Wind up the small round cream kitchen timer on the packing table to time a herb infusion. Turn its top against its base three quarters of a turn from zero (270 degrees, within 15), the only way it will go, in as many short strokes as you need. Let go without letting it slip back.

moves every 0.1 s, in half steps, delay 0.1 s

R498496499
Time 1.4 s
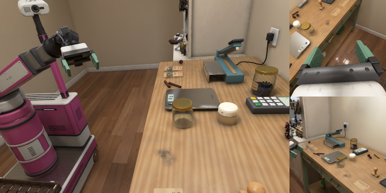C528 R438547402545549425415498447094e393532445

R503498499503500499500
R512500496506500500500
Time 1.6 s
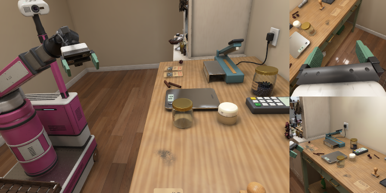C528 R438547402545549425415498447094e393532445

R536504491516500502500
R568508486529500503500
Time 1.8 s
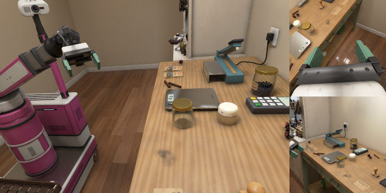C528 R439547402545551426415499447094e395532445

R594512481541500506500
R610514479546500508500
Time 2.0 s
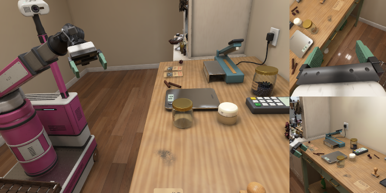C528 R445548401544558431415503447094e401529441

R614514479548498510500
R616514479549498513488
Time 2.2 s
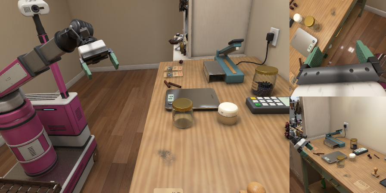C528 R460550398542572445415510449094e414525434

R614512479547496512500
R617514478542496513500
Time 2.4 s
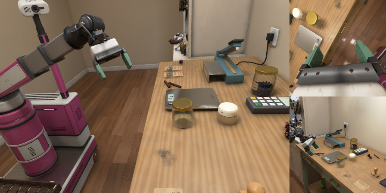C528 R472552396539582459414515450094e427522426

R616514479537496510500
R615512477530496510500
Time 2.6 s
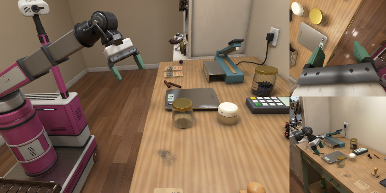C528 R484554394535589472415518451082e441519418

R615514475523496507500
R616514473516496504500
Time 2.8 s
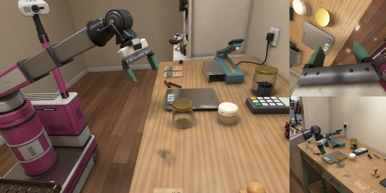C528 R496556391533593481415520452082e455518411

R616516473508496501500
R616518473
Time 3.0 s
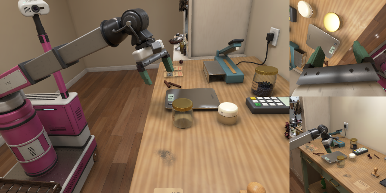C528 R509558388532594486415522452082e468519405

R616520473501498498500
R614522472
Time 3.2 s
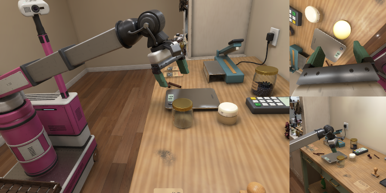C528 R521560386532594487415522452082e480520402

R612526472501498498500
R612530472
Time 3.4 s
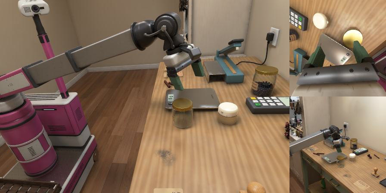C528 R533563383532594488416522451082e491523398

R607538474502498505500
R599548477506498517500
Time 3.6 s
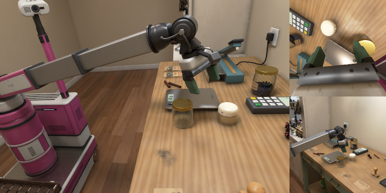C528 R545567380532594488416523451082e503525395

R581552481509500525500
R560558485511500532500
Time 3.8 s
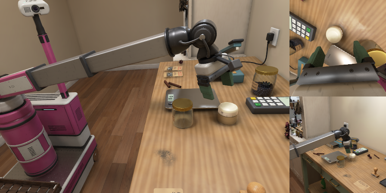C528 R555572378525596491415517451082e516529392

R535552493513500533500
R516542498512498530500
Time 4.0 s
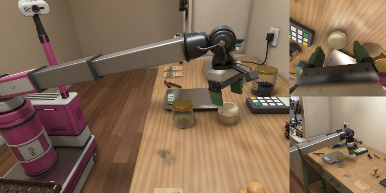C528 R561579376513599495413509451082e528533388

R503528499509500521500
R498512499504500510500
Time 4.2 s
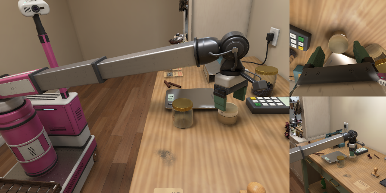C528 R562582376505600498413504451082e536537386

R496502499502500505500
hold
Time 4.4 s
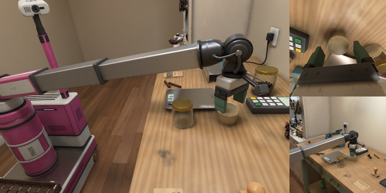C528 R562584376500600500413500451082e538539385

R498496499
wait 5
R496492499
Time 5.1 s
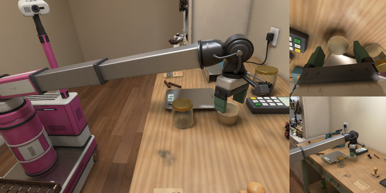C528 R562585376500600500413500451082e538539385

hold
hold
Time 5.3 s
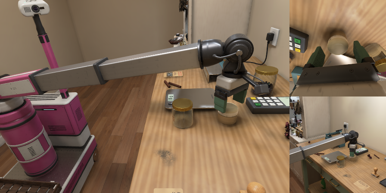C528 R562584376500600500413500451082e538539385

hold
R497504501
R495512502
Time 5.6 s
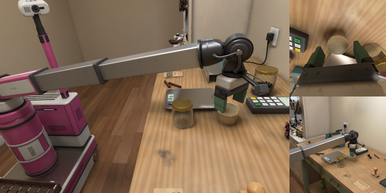C528 R562584376500600500413500451082e538539385

R494518504
R497518503
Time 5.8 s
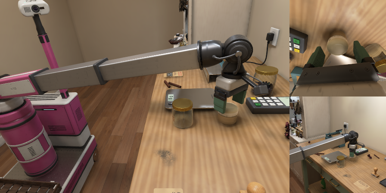C528 R561586376500600500413500451082e538540385

R497516501
R498510499
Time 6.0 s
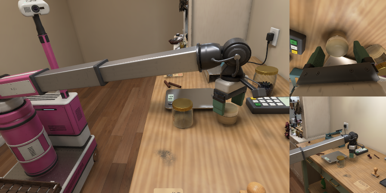C528 R561588377500600500413500451082e537542386

R498504499
hold
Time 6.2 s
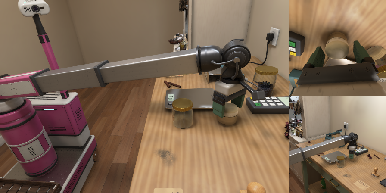C528 R561590377500600500413500451082e537544386

R498496499500500500460
R498494499500500500460
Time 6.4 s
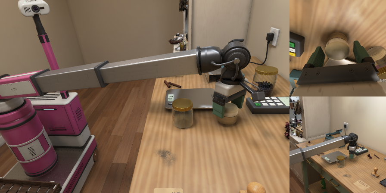C528 R561590377500600500413500451082e537544386

R498494499500500500460
R498496499500500500490
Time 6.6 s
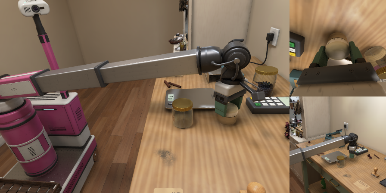C528 R561590377500600500413500451061e538544386

R498496499500500500490
R498496499500500500490
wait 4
R498504499
R498512499500502500500
R498512499500514500500
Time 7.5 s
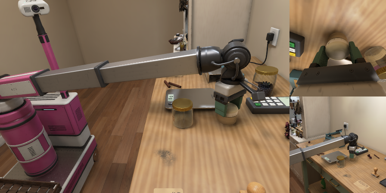C528 R561590377500600500413500451061e538544386

R498512499500530500500
R498514499500558500500
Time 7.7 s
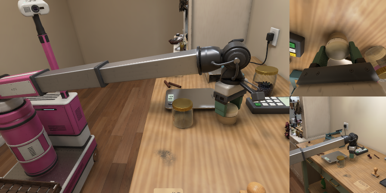C528 R561590377499600500411500454061e538545385

R498514499500584500500
R498514499500602500500
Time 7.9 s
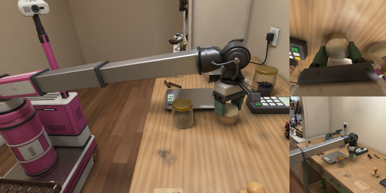C528 R561590377500600500404500471061e538545385

R498514499500610500500
R498514499500614500500
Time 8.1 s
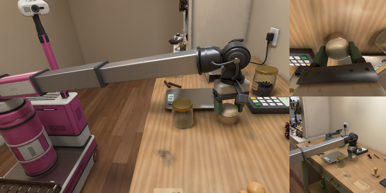C528 R561590377500600500400500505061e538545385

R496514499499614502500
R496514500499612502500
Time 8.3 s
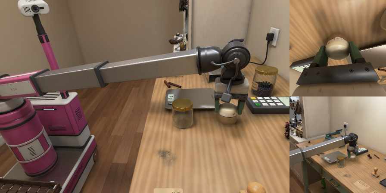C528 R561590377500600500406500534061e538545385

R496514500500612500500
R496512500500614500500
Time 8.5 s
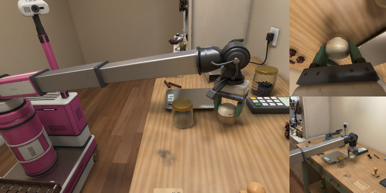C528 R561590377500600500434500575061e538545386

R496512500502614501500
R496512500502612501500
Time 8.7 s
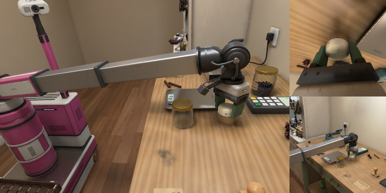C528 R561590377500600500468500595061e538545386

R496512500502612501500
R496512500502614501500
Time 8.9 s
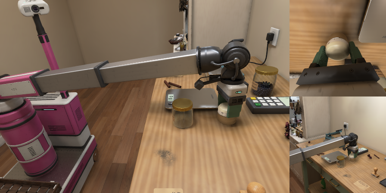C528 R561590377500600500497500600061e538545386

R496512500502614501500
R497512503502612501500
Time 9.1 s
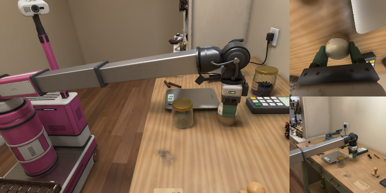C528 R561590377500600499545500589061e538545386

R497512503502612501500
R497512503502612501500
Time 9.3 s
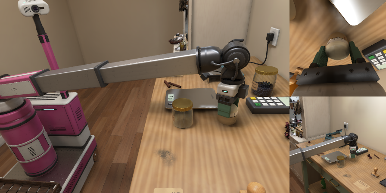C528 R561590377500600499576500565061e538545386

R497512503502614501500
R497512503502614501500
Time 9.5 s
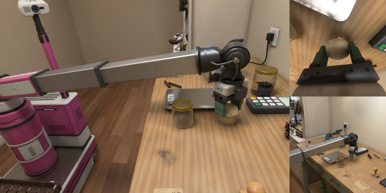C528 R561590377500600499591500541061e538545386

R497512503502612501500
R497512503502610501500
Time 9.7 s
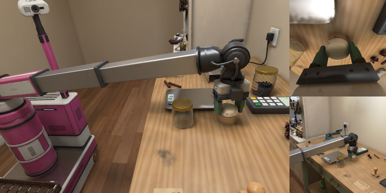C528 R561590377500600499600500492061e538545386

R497512503502608501500
R499512504502594501500
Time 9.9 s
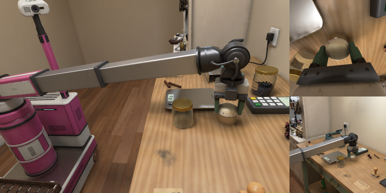C528 R561590377500600499589500455061e538545386

R499512502502578501500
R499512502502554501500
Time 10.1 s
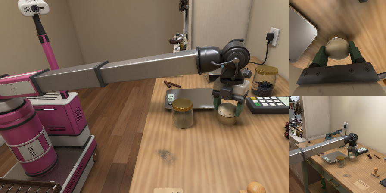C528 R561590377500600499569499427061e538545386

R499512502502534501500
R499512502502518501500
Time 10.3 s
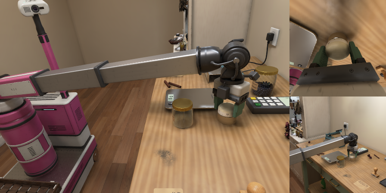C528 R561590377500600499555499416061e538545386

hold
hold
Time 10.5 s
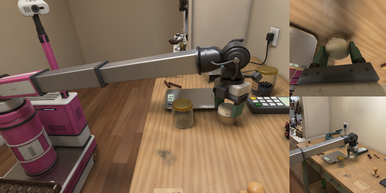C528 R561590377500600499546499411061e538545386

R497506501502500501514
R497500501502500501522
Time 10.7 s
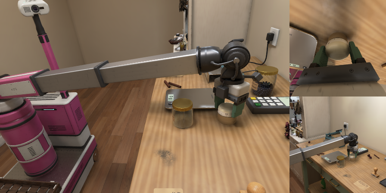C528 R561590377500600499545499411061e538545386

hold
hold
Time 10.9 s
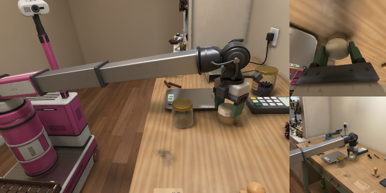C528 R561590377500600499545500411061e538544386

hold
hold
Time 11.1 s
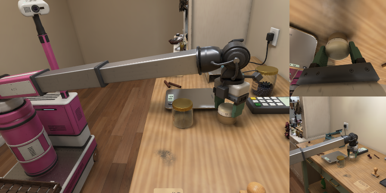C528 R561590377500600499545500411061e538544386

R497498501
R497492501
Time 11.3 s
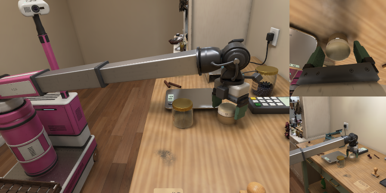C528 R561591377500600500545500411083e538545386

R498480499
R497466501501500498500
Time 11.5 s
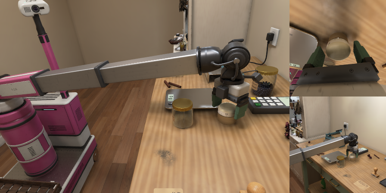C528 R561590377499600500545500411083e537544386

R497438507499500497500
R494418519499500493500
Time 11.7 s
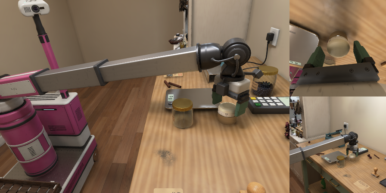C528 R561586377500600500545500411083e537542386

R492410536494500483500
R488416551490500472500
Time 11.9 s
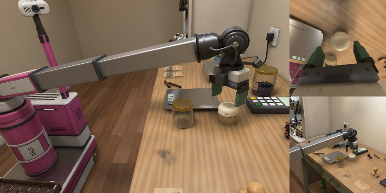C528 R561577380503600499545498411083e536535388

R487436559487500467500
R490456556486500464500
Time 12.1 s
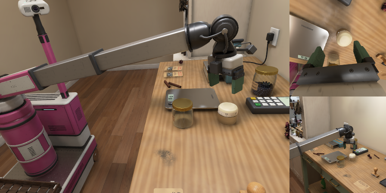C528 R560569386514599495545489411083e531527394

R494476543489500468500
R496484526493500475500
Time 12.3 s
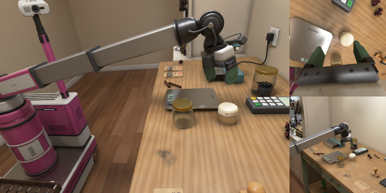C528 R559566392526596490543479412083e524524402

R496490509496500488500
hold
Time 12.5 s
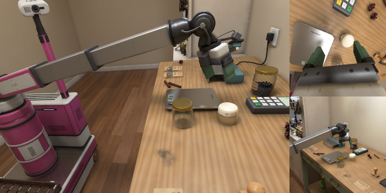C528 R559565394533594488541474412083e519525406

hold
hold
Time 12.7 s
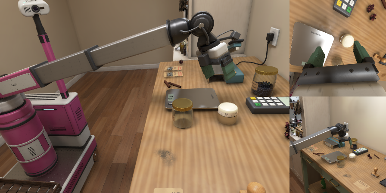C528 R559565394534593488541474413083e519525407

hold
R498496499
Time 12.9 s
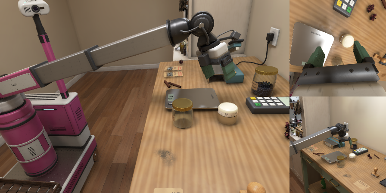C528 R559565394533593488541474413083e519525407

hold
hold
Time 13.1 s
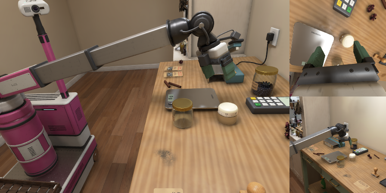C528 R559565394533593488541474413083e519525407

hold
hold
